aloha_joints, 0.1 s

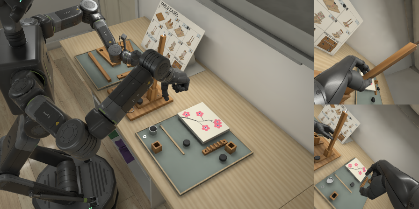R joints 106 64 -78 89 99 -79 -3, 504 -341 1192, 0 1 -100, 87 50 1, 26, tips 15 18 124, 15 75 126, 6 44 74, -10 40 66, -21 39 60. L joints 87 36 -109 110 -21 -42 -153, 536 -30 1072, 31 -95 -2, -94 -30 18, 14, tips 15 -32 124, 23 -61 125, 6 -61 125, -10 -43 56, -22 -42 51. Torso joints 328. Base. Camera 237 -1059 1887, 20 68 -70, 96 -28 0
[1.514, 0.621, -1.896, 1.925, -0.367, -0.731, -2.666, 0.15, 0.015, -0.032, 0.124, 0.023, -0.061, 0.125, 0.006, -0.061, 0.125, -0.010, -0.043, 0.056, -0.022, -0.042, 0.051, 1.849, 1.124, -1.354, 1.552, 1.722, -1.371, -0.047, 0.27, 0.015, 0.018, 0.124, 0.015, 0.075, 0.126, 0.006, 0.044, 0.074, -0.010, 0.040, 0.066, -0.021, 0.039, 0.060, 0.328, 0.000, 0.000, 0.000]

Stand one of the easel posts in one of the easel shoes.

[1.451, 0.614, -1.895, 1.910, -0.437, -0.745, -2.646, 0.01, 0.018, -0.059, 0.113, 0.021, -0.048, 0.120, 0.005, -0.047, 0.119, -0.010, -0.042, 0.056, -0.021, -0.042, 0.051, 1.849, 1.124, -1.354, 1.552, 1.722, -1.371, -0.047, 0.27, 0.015, 0.018, 0.124, 0.015, 0.075, 0.126, 0.007, 0.044, 0.074, -0.010, 0.040, 0.066, -0.021, 0.039, 0.060, 0.328, 0.000, 0.000, 0.000]
